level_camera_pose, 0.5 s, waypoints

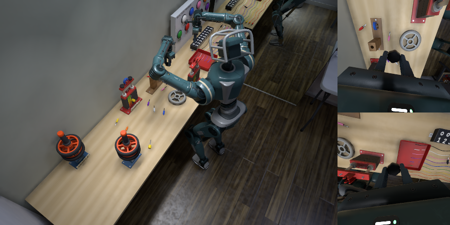R 201 1189 1600, -1 100 -1, 17 1 98, 33. L -23 1209 1335, -2 100 1, 71 2 -71, 33. Base. Camera 1521, -1 81 59, 100 1 0
R550797650499600499517501598033 L494802584498600501571502429033 B500500500

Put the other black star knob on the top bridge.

R550797650499600499517501598001 L532804588499600502549502413000
